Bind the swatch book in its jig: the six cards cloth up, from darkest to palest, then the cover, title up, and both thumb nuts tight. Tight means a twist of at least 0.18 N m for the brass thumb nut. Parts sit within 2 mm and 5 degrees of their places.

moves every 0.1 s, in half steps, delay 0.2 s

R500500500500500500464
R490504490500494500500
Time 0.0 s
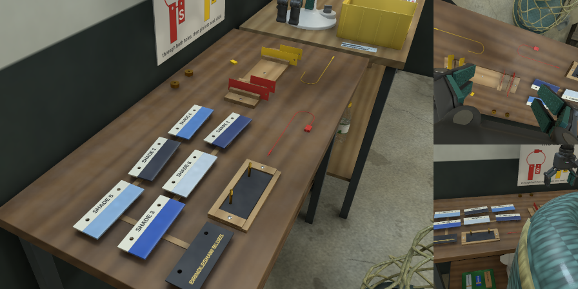C537 R548583491499600500453500412112e652478527

R474510475500484500500
R454516458500474500500
R439524445500464500500e417512488
R432526438500460500500e408518488
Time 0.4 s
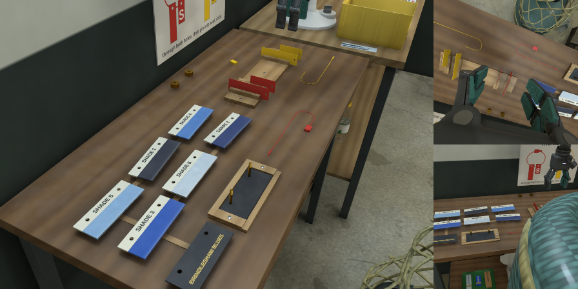C537 R542585486499600500464500407076e644478525

R431528436500458500500e406520483
R429528435500456500500e407522478
R428528434499456501500e409526477
R429528435499456501500e411530477
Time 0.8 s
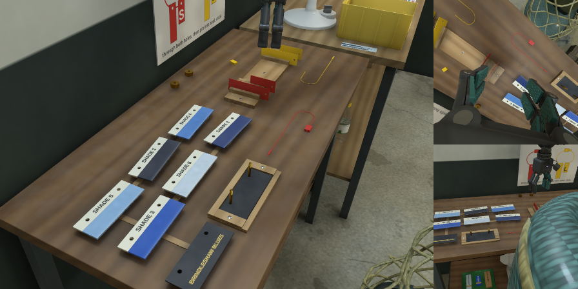C537 R527591472500600501495501400076e623482521

R431528436499458501500e414532474
R431528436499458501500e416534470
R428528436499456501500e417536469
R426528435500456503500e417540466
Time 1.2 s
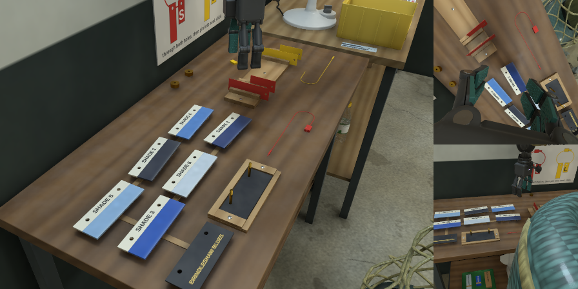C537 R511597458501600500527500404076e604489515

R429528435500458503500e421542465
R429528435499458501500e423546460
R428528436499456501500e426546458
R428528436499456501500e429548455
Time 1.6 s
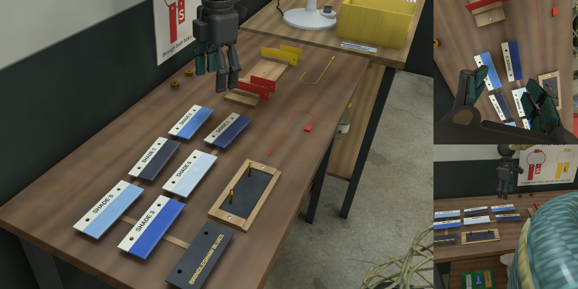C537 R495603444501600500557500418076e585498507

R429530435499458501500e430550453
R432534438500460503500e434552452
R430540439500460503500e436558451
R437548444500462503500e442558451
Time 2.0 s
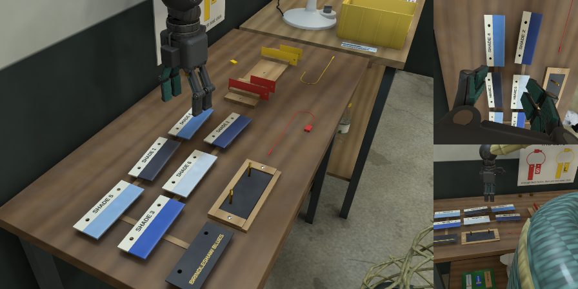C537 R480610430501600500581499441076e570509496

R447556451499468501500e449558455
R464554468499478501500e462550470
R480546485500488503500e478534485
R494530497
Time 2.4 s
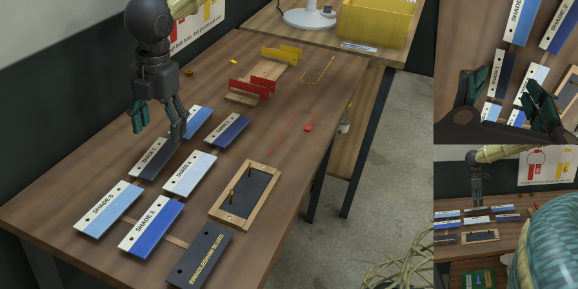C537 R469620420501600500592499460076e560519488

R500512500
hold
hold
R500502500
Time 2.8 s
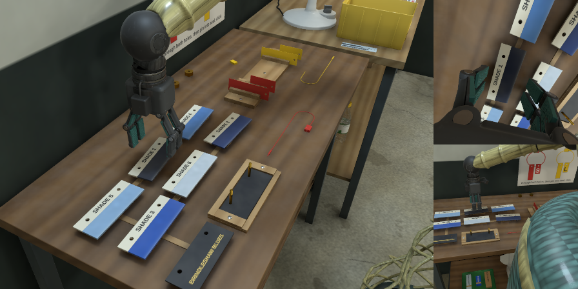C537 R468626419500600500593500463076e557524486

R499518501
R497534503
R497538503
R499534501
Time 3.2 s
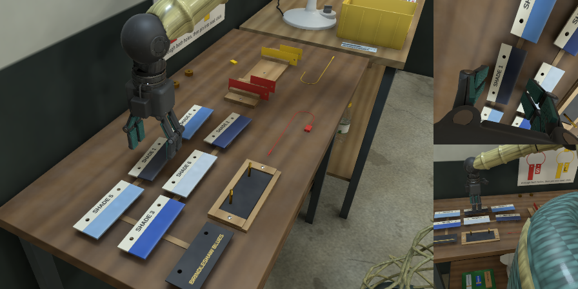C537 R467629419500600500593500463076e556526485

R503520500
Re500506503
R500498500
hold
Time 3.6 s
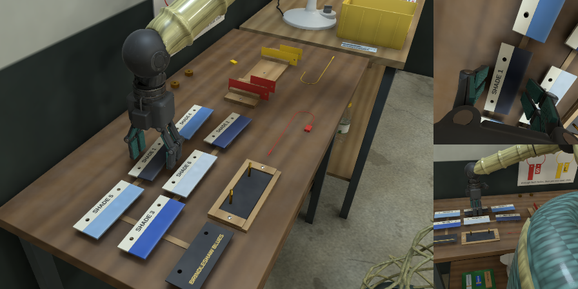C537 R467634419500600500593500463076e555528485

R500498500501500501468
hold
hold
hold
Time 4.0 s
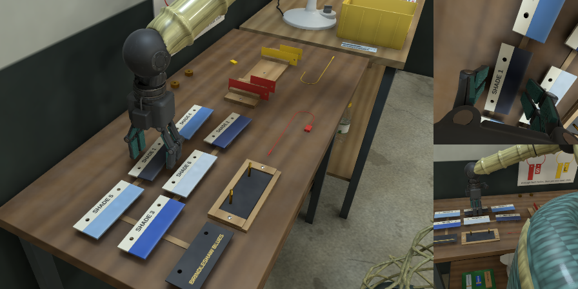C537 R467634419499600500593501463060e556528485

R500496500
R501478499
R506456497
R526444486500502500500e517464509
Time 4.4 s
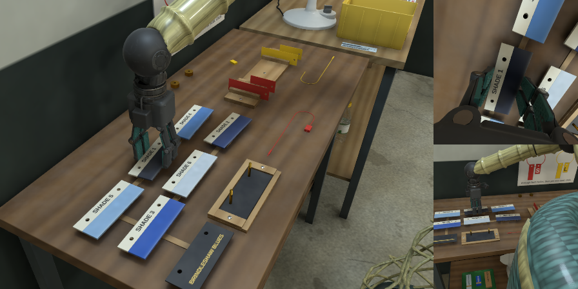C537 R467632419499600500593501463055e556527485

R550446474500504500500e522456512
R571468465499504499500e524454508
R586488456500506497500e523456503
R589498456500506497500e518462502
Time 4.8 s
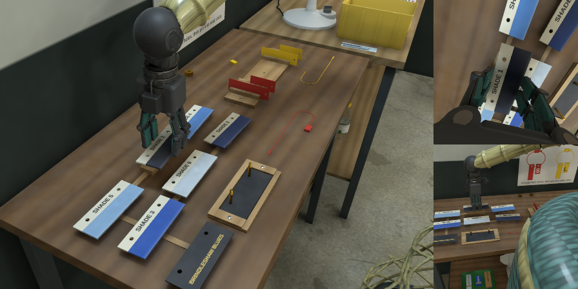C537 R477622414499600500592501461055e561517487

R589498456499506499500e518464499
R591500457499506499500e517464495
R591500457500506497500e514466492
R584502458501504499500e512468486
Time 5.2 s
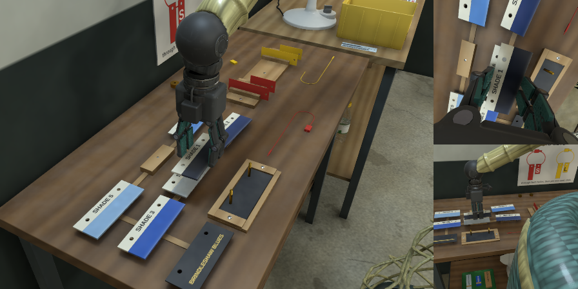C537 R494622406499600500590501457055e564510487

R579506461500504500500e509474483
R560510470499504499500
R539514482
R517512492
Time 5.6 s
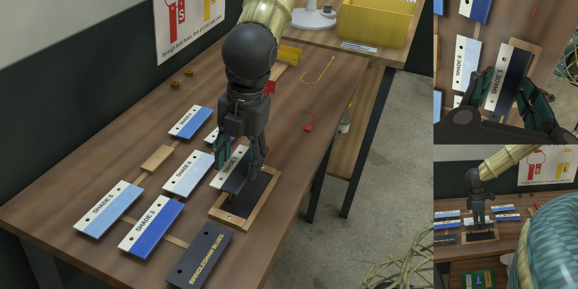C537 R513623397499600501589502454055e567502483

R504504496
hold
hold
R501502499501500501500
R500506497
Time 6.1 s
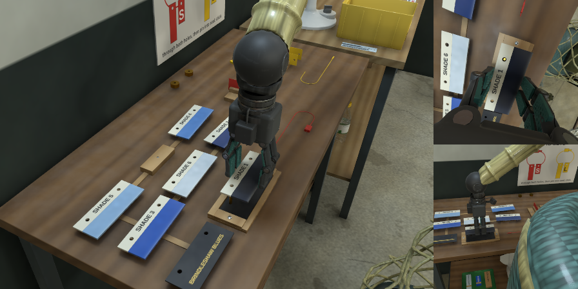C537 R516624395499600500589501454055e567502483

R500510497
R500516500
R501526501
R500536500e486518494
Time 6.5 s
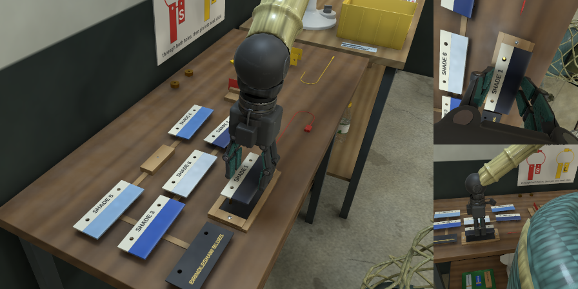C537 R516626395499600501589501454055e566502481

R500536500503500503500e486514488
R500528500503500506500e490504484
R501516499e496498490
Re499498496
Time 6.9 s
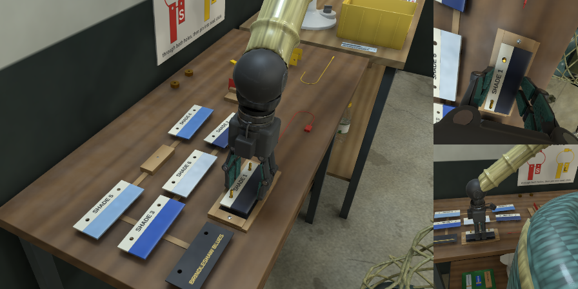C537 R516633395498600502589503454055e563505479

hold
hold
R500498500501500501520
hold
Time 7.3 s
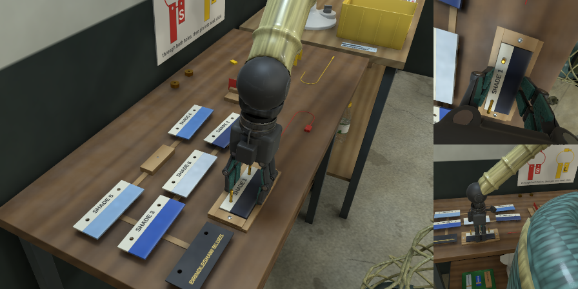C537 R516634395496600502589504454055e563504478

R501500499
hold
R500496500
R500478500
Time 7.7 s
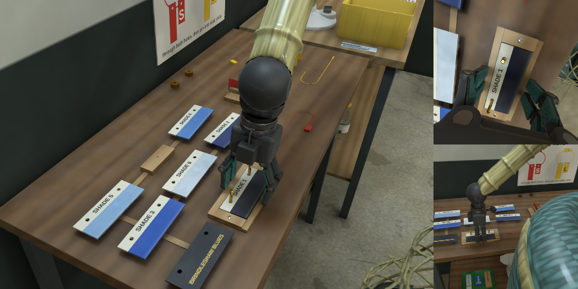C537 R516634395496600503589505454076e563504478

R498458507e518486519
R495452532499502499500
R492458561
R489474580499504499500
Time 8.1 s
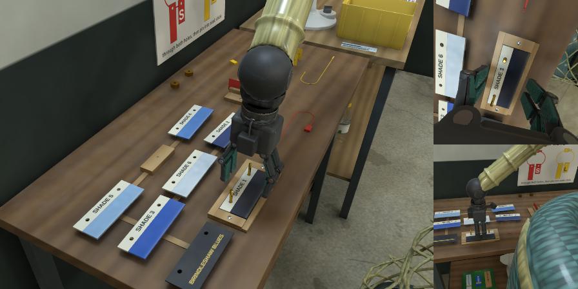C537 R515628396496600503588505454076e565502479

R486492589500504497500e534508570
R485500592500504497500e531518570
R485502594500504497500e535514566
R487500593499504499500e537512562
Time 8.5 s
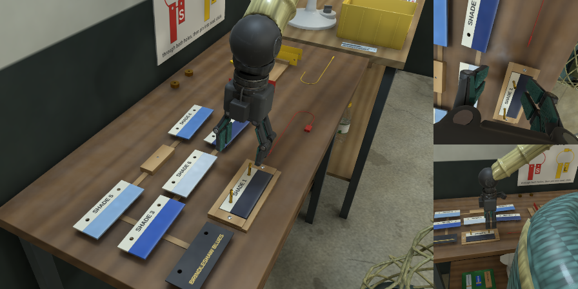C537 R513624414497600502587503451076e573501493

R487498593e537512559
R487502587500502497500e533514552
R487508579500504497500e527516543
R490514559e518514530
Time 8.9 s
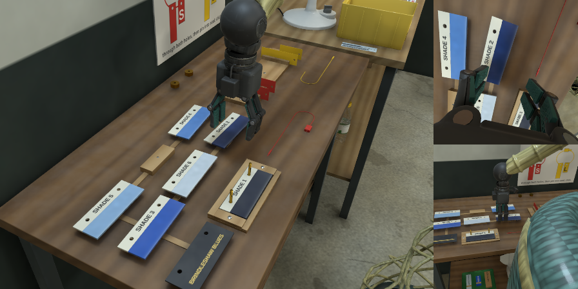C537 R509624438499600500586501449076e583505510

R494514537e508512517
R497510514
R500504503
hold
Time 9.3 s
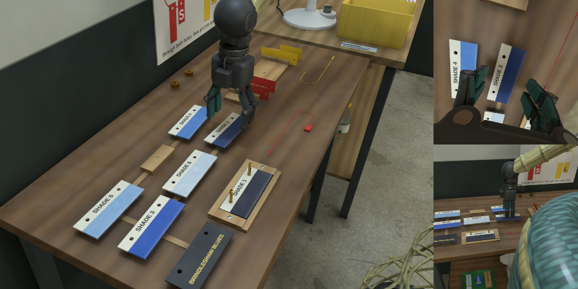C537 R508627447500600500585500448076e586508515

hold
R500516500
R499532499
R499534499
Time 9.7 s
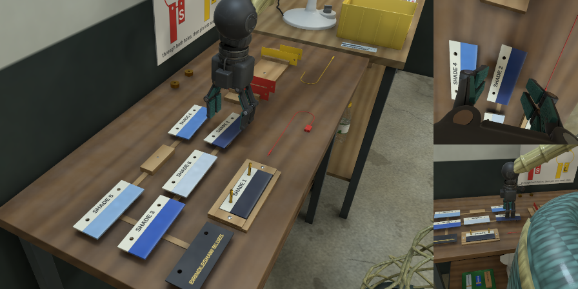C537 R508628447500600500585501448076e585508515

R499526499
R501516499
hold
hold
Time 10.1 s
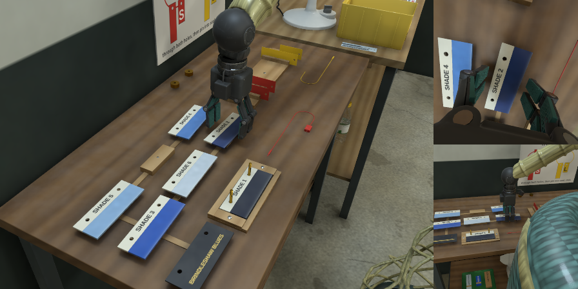C537 R508634447500600500585500448076e583511514

hold
R500498500500502500468
hold
R500500500500500500500
hold
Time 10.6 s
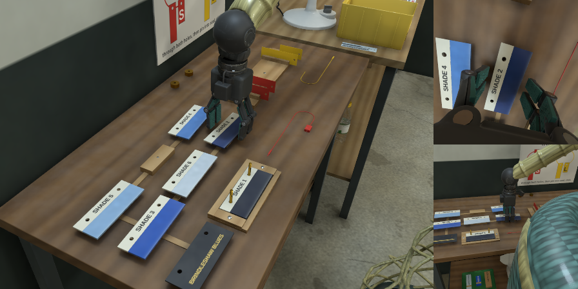C537 R508634447500600500585501447056e583511514

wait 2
R500488500e506500506
R500468497e513490507
R503452483e513476496
R506446458500498500500e503468480
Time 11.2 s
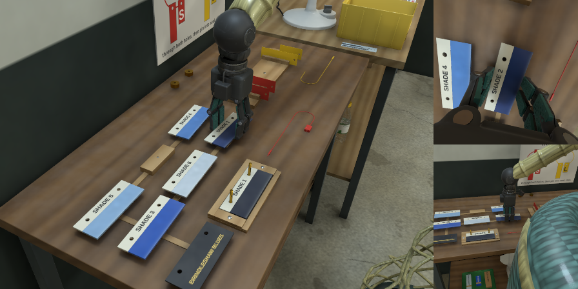C537 R508633447500600500585501447055e583511514

R507456432e489470466
R510478413500496500500e473480454
R515496406e464488446
R515500406500496500500e463490444
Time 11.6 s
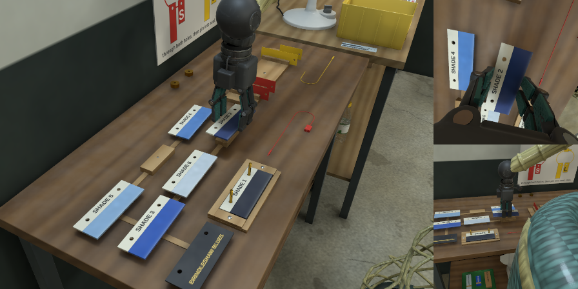C537 R509623438499600500585501448055e584505510

R513498407500496500500e463492441
R513498404499496499500e463492438
R513502407499496499500e466496441
R513504413e467498443
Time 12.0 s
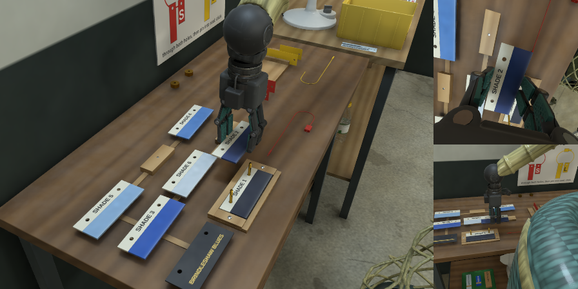C537 R513622415499600501587501451055e574501494

R511508428499498501500e473502451
R505512451499498501500
R503512472
hold
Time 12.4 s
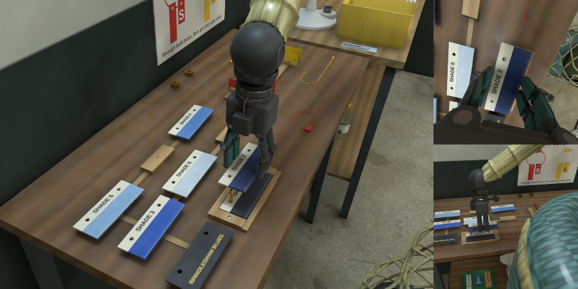C537 R515624397499600501588501453055e567501483

hold
hold
R503502500501498501500
R504504499
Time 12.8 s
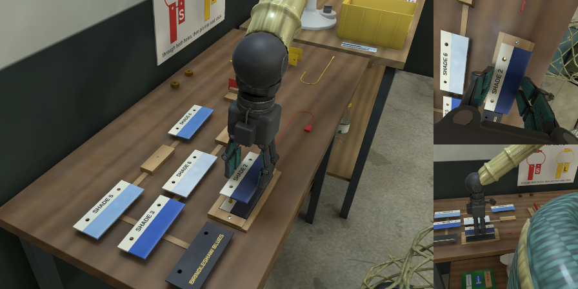C537 R515625395499600500588501453055e567502482

R501508499
R500514500
R500526500
R500532500
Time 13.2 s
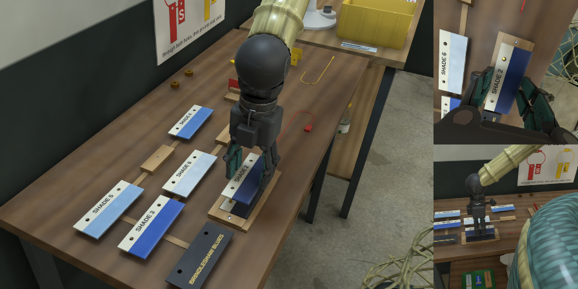C537 R516626395499600501589502454055e567502481

R500530500e487516496
R500530500e487520501
R500516500e493510498
R500504500e499502499
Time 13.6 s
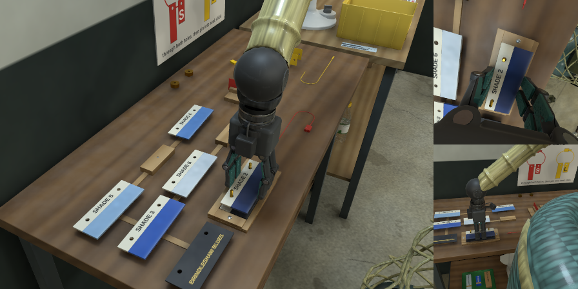C537 R516632395499600501589501454056e563505480

Re499500496
hold
R500500500503500500520
hold
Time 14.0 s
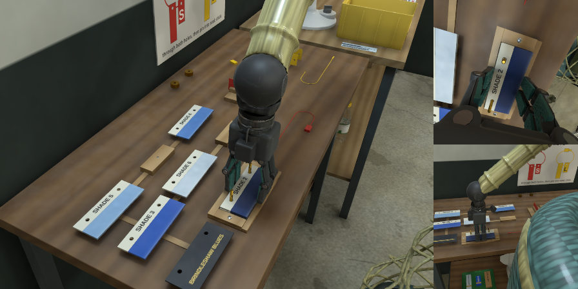C537 R516634395499600500589501454055e563506480

R500502500500500500500
R500500500
R500496500
R497474497
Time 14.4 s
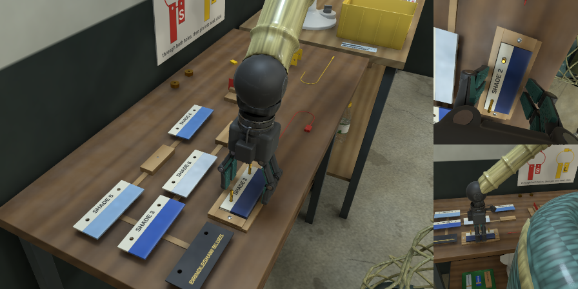C537 R516634395499600501589502454075e563505479

R487454493
R459452478e496498490
R430464462500498500500e478520474
R410484453e464534457
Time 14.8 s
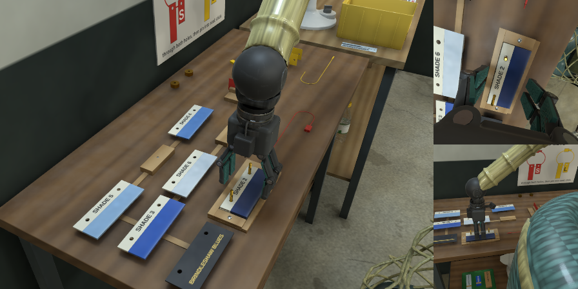C537 R514629395498600501589502454076e565503480

R405496450e457542447
R406500449500498500500
R406502449
R408504450499498501500e462550440
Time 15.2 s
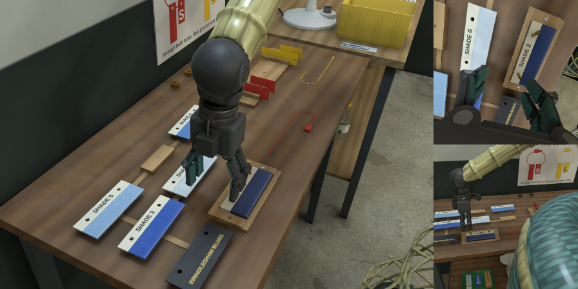C537 R494624384499600501589501455076e556512468

R413508456e466552444
R436514468e473544454
R459518478e482530467
R479512490
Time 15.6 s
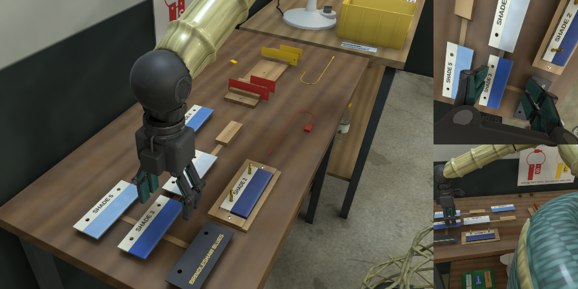C537 R475625374500600500590500456076e548523456

R494504497
hold
R501500501500498500500
hold
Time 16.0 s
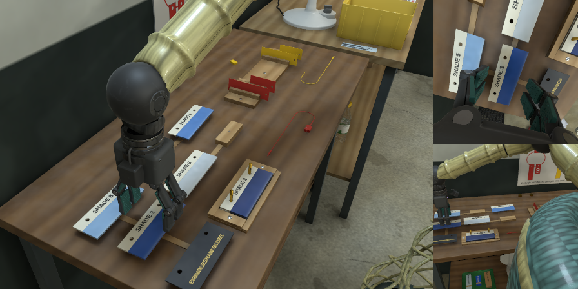C537 R471627372499600500590501456076e547524453

R500500500500500500500
R500502500
R501516499
R501532499
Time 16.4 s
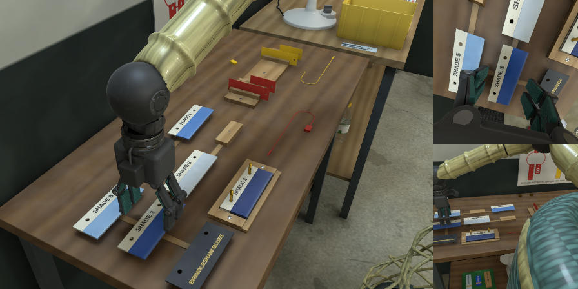C537 R471627372499600500590501456076e547525454

R501534499
R501528499
R501514499
R500504500
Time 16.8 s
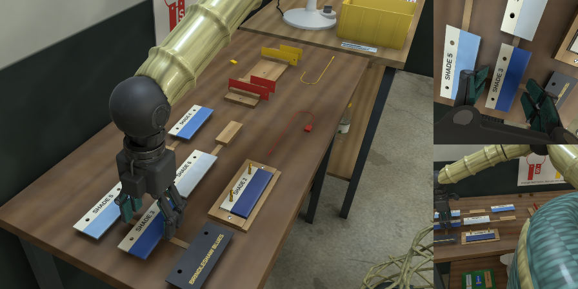C537 R471634372500600500590500456076e546528452

hold
hold
R500500500500500500468
hold
hold
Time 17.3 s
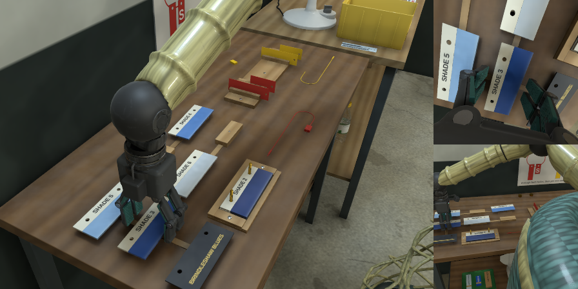C537 R471634372500600500590501456076e546528452

hold
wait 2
R500496500
R503480500
R506460503e510480513
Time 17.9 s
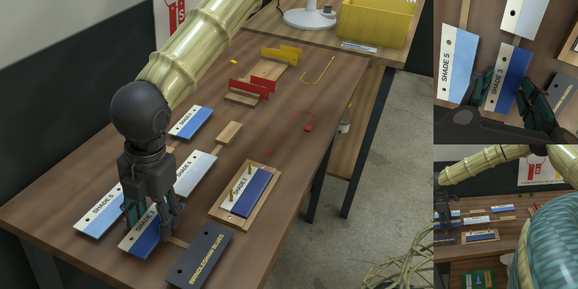C537 R471634372500600500590501456055e546528452

R524446513e516466529
R546446525
R564466535
R577488540499502499500
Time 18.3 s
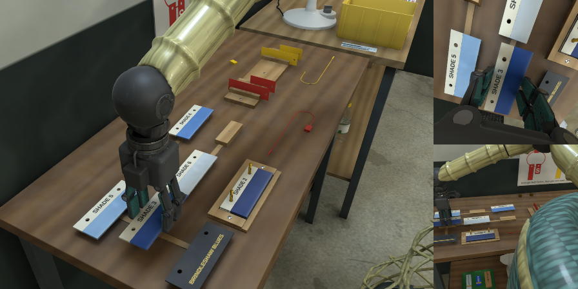C537 R473627373499600500590501456055e548523455

R584498544e534460559
R583500545500502497500e534466556
R584500544e534466553
R583500543501502499500e536466549
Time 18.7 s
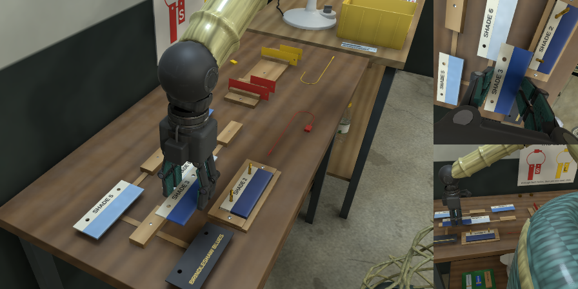C537 R492622382499600500590501456055e557510470

R578502541501504499500e534470545
R569504537
R552510528
R532514516
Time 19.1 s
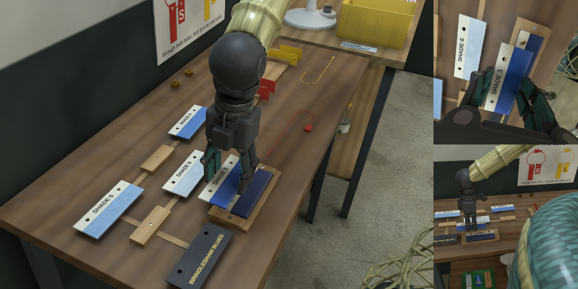C537 R509623392499600500589501454055e565502480

R515510507
hold
hold
hold
